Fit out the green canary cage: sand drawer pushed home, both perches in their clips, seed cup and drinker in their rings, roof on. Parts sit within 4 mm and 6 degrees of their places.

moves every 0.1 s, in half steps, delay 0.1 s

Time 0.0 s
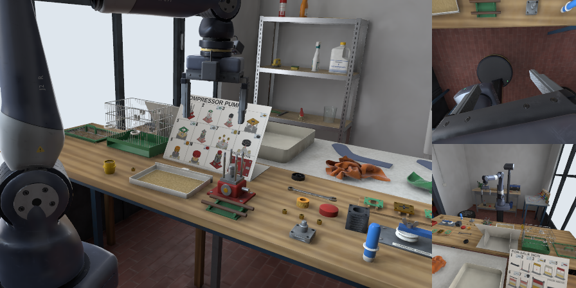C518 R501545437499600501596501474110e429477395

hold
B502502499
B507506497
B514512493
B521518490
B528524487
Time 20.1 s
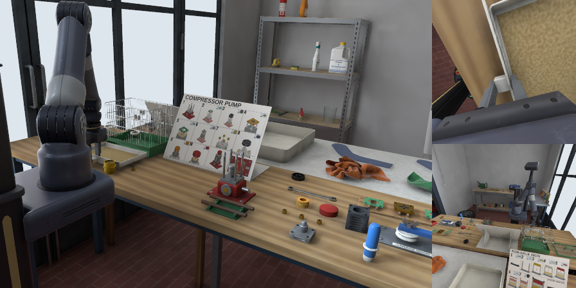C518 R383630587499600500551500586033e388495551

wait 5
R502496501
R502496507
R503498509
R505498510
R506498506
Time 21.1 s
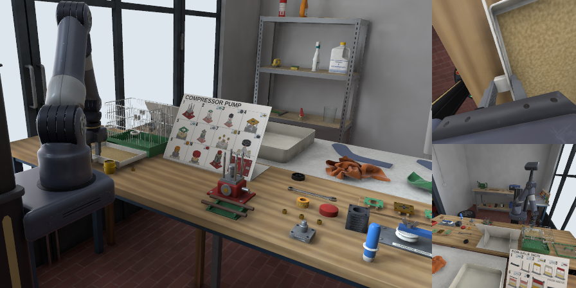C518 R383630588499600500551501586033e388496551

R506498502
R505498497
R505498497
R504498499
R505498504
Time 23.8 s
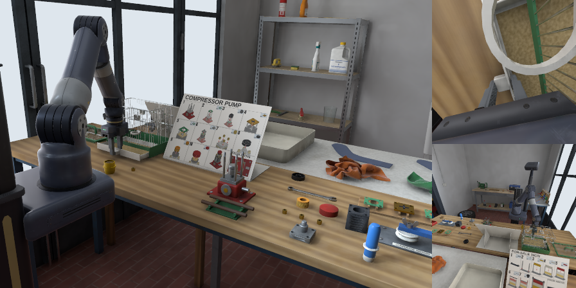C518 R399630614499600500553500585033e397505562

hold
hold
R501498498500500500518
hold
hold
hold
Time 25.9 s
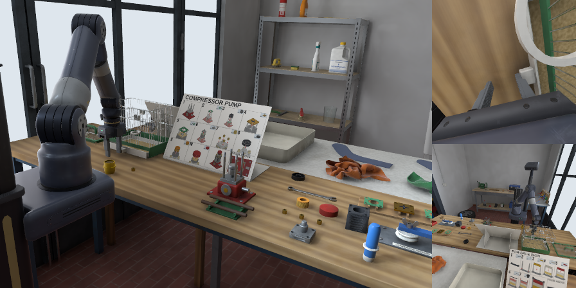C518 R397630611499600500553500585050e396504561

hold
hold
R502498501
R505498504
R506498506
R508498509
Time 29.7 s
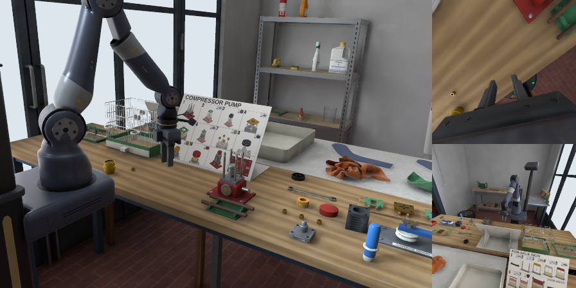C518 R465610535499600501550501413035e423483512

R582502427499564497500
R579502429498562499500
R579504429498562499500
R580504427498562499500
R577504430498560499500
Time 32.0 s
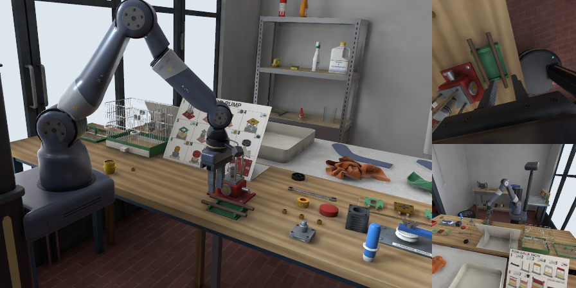C518 R506617501499600500448500415035e450496499

R511564499
R502546501
R500524500
hold
hold
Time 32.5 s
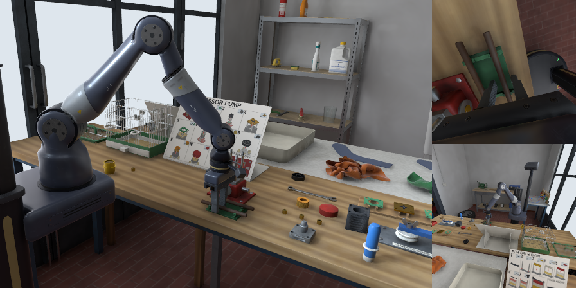C518 R509632501500600500448500415035e460505499

R498498499500500500466
hold
hold
hold
hold
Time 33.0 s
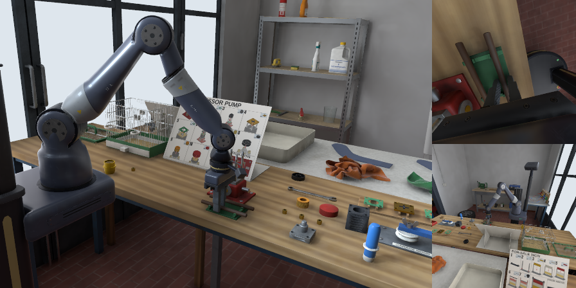C518 R509632501500600500448500415014e460505499

hold
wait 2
R500474500
R497448503500498500500
R481426515500494500500
R462418528500490500500
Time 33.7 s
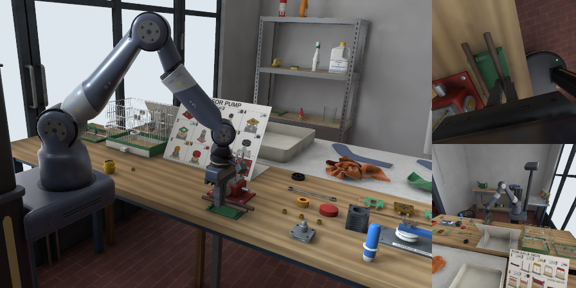C518 R509626501500600500448500414011e457501499

R446420539500484500500
R436432551500480500500
R428448561499478502500
R422458568501476503500
R421466569502476501500
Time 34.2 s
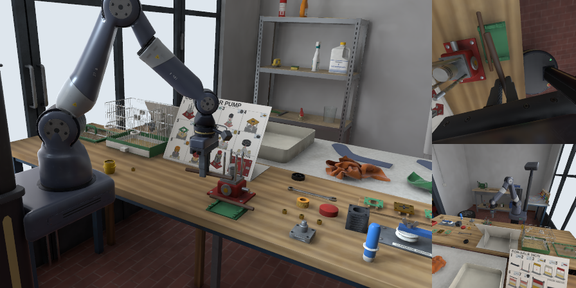C518 R496608511501600499460500408011e436487504

R422470574500474500500
R423470576499474502500
R425470579501474503500
R427470578502474501500
R428470580502474501500
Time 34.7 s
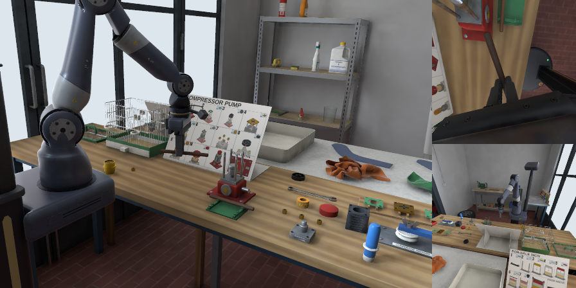C518 R473599533501600499485499401011e418481508

R430470581502474501500
R432470583501474503500
R433470586501474503500
R434470588502474501500
R437470587500474500500
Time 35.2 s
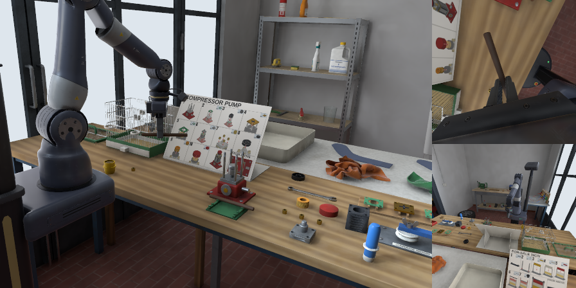C518 R453590555501600500510500401011e407479509

R438470589500474500500
R440470590501474503500
R441470593501474503500
R443470593502474501500
R445472594502472501500
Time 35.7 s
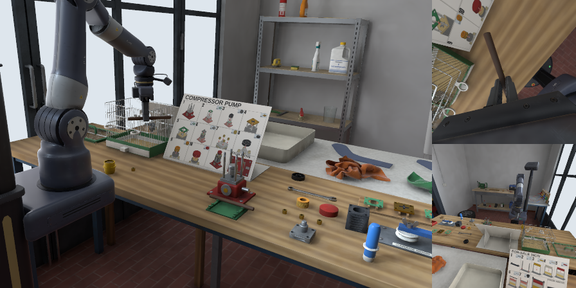C518 R436582578501600500535499406011e404479515

R447474594501474503500
R450478597499474502500
R452486598500474500500
R452492598502474501500
R455496601502472501500
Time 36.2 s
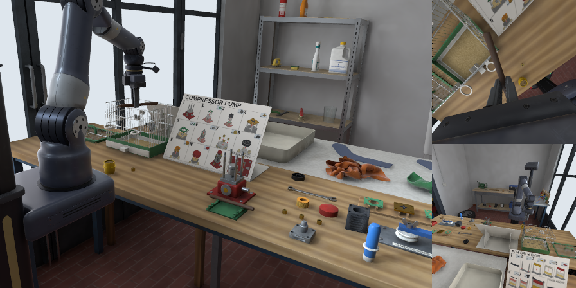C518 R422576605501600500557499418011e403484530

R457498602502472501500
R460500601500474500500
R462500599500474500500
R465504596502474501500
R467506590502478501500
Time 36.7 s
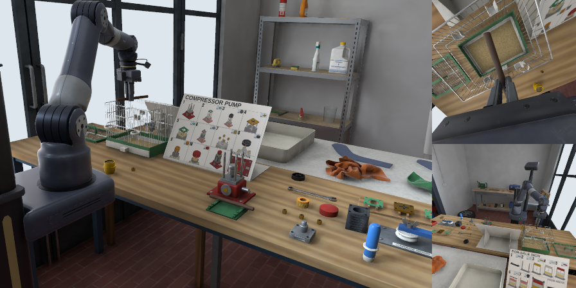C518 R410575633501600499576499435011e401496552

R476506570502482501500
R485506548502488501500
R495500522502494501500
hold
hold
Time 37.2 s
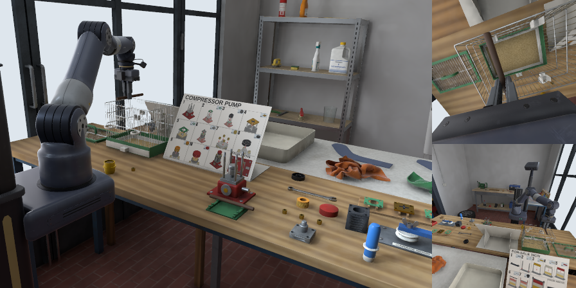C518 R404577650500600500585500447011e399509566

hold
hold
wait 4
R502496494
hold
hold
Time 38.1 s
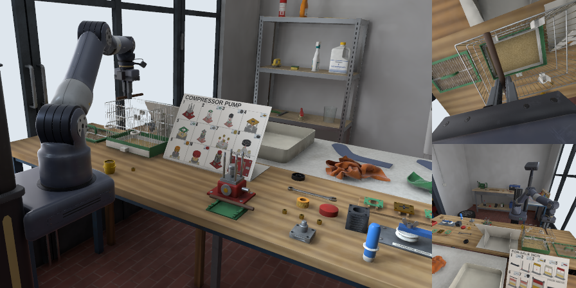C518 R404577649500600500585500447011e399509566

R503498497
hold
R501498496
R501510498
R500526500500498500500
R501536498
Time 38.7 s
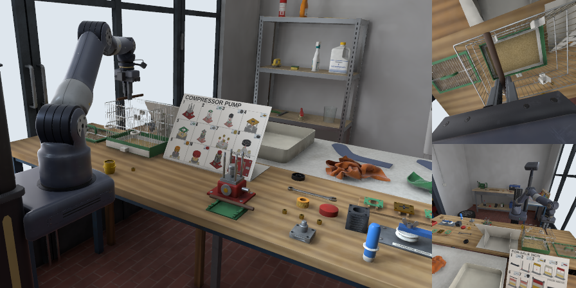C518 R404579650500600500585500448011e399509566

R501540498500498500500
R501540496
R501542496
R501540496
R501536496
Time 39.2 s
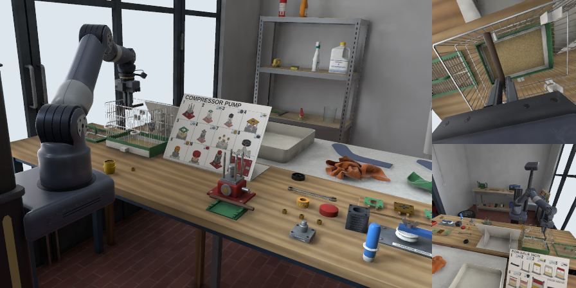C518 R404590650500600500586500449011e399512568

R501530498
R499524497
R499518496
R501516496
hold
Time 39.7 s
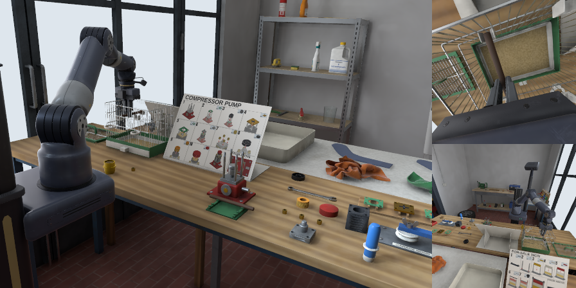C518 R404598650500600500586500448011e399514569

R501502498
hold
hold
hold
R501498498
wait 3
R501498496500500500515
hold
hold
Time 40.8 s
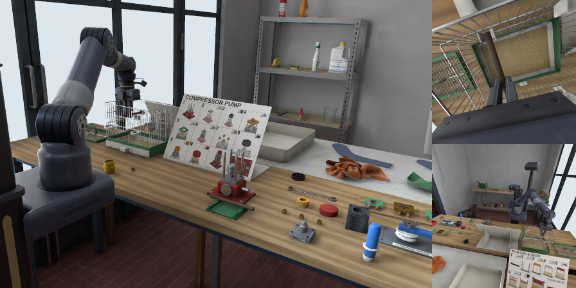C518 R404598650500600500586500448012e399514570

R501498498
hold
hold
R501494496
R501476496
R501452496
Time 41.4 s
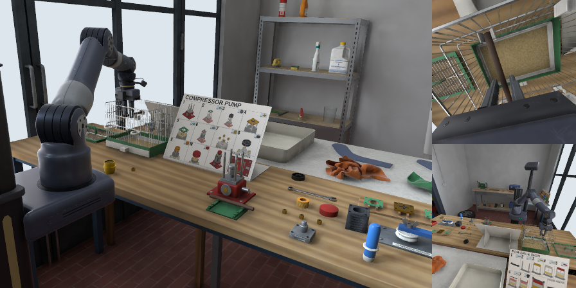C518 R404598650500600500586500448026e399514570

R501424498
R503408490500498500508
R508420461502492501500
R517440428502484501500
R526464405502480501500
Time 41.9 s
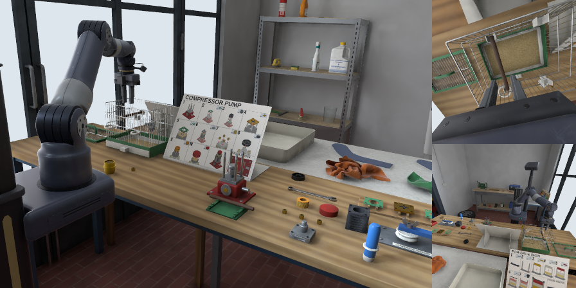C518 R405580647500600501587500451034e399506563

R530482398502478501500
R532494399501476503500
R535500398503476503500
R537504396504476501500
R540508399502476501500
